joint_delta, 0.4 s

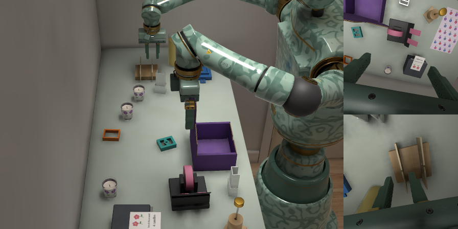R joints 98 46 -107 66 -108 89 -96, 579 -384 96, 1 1 -100, 100 -3 0, 30. L joints 135 46 -110 83 159 -126 79, 506 311 375, 0 0 -100, 0 100 0, 110. Torso joints 323. Base. Camera 616 1246 1170, -6 -76 -65, -100 7 0

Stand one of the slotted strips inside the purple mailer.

R475490504479504478500500 B500500500
